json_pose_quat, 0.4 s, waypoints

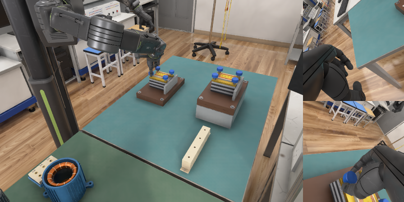R 435 -133 111, -1 0 -100, 1 100 0, 13, tips 14 22 104, 12 58 105, 5 38 59, -8 34 53, -17 33 48. L 453 289 181, 0 0 -100, -93 38 0, 16, tips 14 -20 90, 14 -59 92, 5 -36 62, -8 -34 55, -18 -33 50. Base. Camera 354 -1074 617, 7 81 -58, 99 -11 -3
{"right": {"position": [0.435, -0.133, 0.111], "rotation": [0.004, -0.003, -1.000, 0.000], "gripper": 0.013, "thumb": [0.014, 0.022, 0.104], "index": [0.012, 0.058, 0.105], "middle": [0.005, 0.038, 0.059], "ring": [-0.008, 0.034, 0.053], "little": [-0.017, 0.033, 0.048]}, "left": {"position": [0.453, 0.289, 0.181], "rotation": [0.001, -0.558, 0.830, -0.002], "gripper": 0.016, "thumb": [0.014, -0.020, 0.090], "index": [0.014, -0.059, 0.092], "middle": [0.005, -0.036, 0.062], "ring": [-0.008, -0.034, 0.055], "little": [-0.018, -0.033, 0.050]}, "base": [0.000, 0.000, 0.000]}

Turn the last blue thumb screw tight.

{"right": {"rotation": [0.004, -0.003, -1.000, 0.001], "gripper": 0.008, "thumb": [-0.003, 0.027, 0.104], "index": [0.029, 0.054, 0.105], "middle": [0.005, 0.038, 0.058]}, "left": {"gripper": 0.015, "thumb": [0.014, -0.019, 0.090], "index": [0.015, -0.058, 0.092], "middle": [0.006, -0.036, 0.062], "little": [-0.018, -0.033, 0.049]}}
